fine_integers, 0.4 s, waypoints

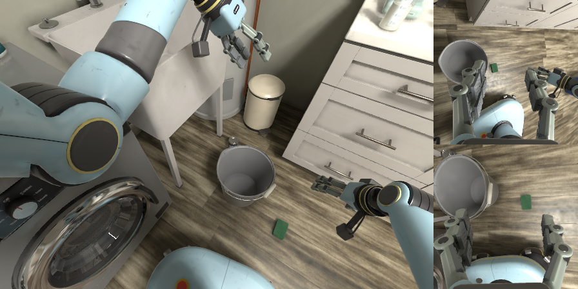R 454 -219 538, 39 15 -91, -21 -95 -25, 90. L 573 96 833, 28 -56 -78, -33 -82 47, 55. Head 21 55. Camera 141 26 1088, 53 21 -82, 36 -93 0
45365,-21938,53843,-28570,3790,-5592,8998,57255,9614,83340,25112,-3306,5067,5454,3678,9620

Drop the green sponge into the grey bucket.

42559,-21483,50173,-29632,-24,-8181,9000,57292,9613,83081,25114,-3304,5067,5452,3678,9620
